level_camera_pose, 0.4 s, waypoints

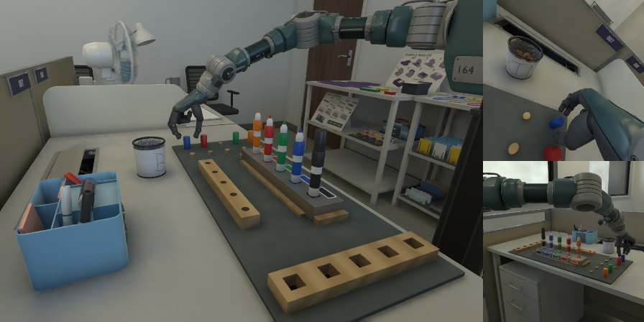R -161 247 849, -1 100 -1, -99 -1 -15, 36, tips 15 21 124, 24 73 125, 6 72 125, -10 40 66, -21 39 59. Base. Camera 304, 1 36 93, 100 -3 0
R460562462499600499401499485036t500500500i500500500m500500500r500500500l500500500 B500500500

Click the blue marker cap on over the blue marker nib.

R460565462499600499401499485037t500501500r500500499
